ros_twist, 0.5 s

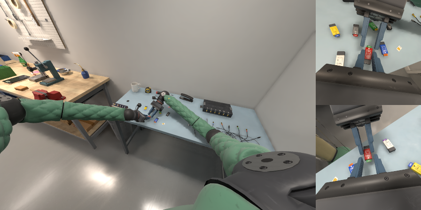R 768 -257 38, -25 76 -60, 95 32 0, 31. L 756 -221 38, 25 -73 -64, -95 -32 0, 21. Camera 144 -40 681, 71 -32 -63, -41 -91 0

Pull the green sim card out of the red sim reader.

right_twist: {linear: {x: 0.000, y: 0.001, z: -0.001}, angular: {x: 0.00, y: 0.00, z: 0.00}}
right_gripper: {position: 0.011}
left_twist: {linear: {x: 0.000, y: 0.000, z: 0.000}, angular: {x: 0.00, y: 0.00, z: 0.00}}
left_gripper: {position: 0.000}
